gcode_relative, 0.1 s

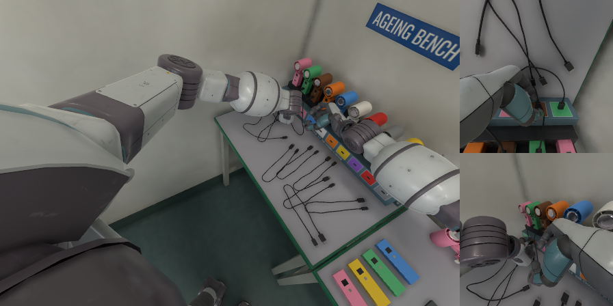R 782 88 136, 4 71 -70, 99 6 13, 20, tips 24 30 133, 25 87 135, 8 54 92. L 918 200 48, 96 11 -25, 24 12 96, 13, tips 21 -34 153, 23 -81 154, 9 -54 92. Base. Camera 107 39 743, 48 31 -82, 54 -84 0

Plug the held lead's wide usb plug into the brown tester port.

T1 G91 G1 X0.0 Y0.0 Z0.0 A0.0 B0.0 C0.0 S17.4
T1 M100 (thumb) 0.0 3.4 0.0
T1 M100 (index) 0.6 -2.9 -0.3
T2 G91 G1 X-5.1 Y-1.5 Z2.9 A0.0 B0.0 C0.0 S17.1
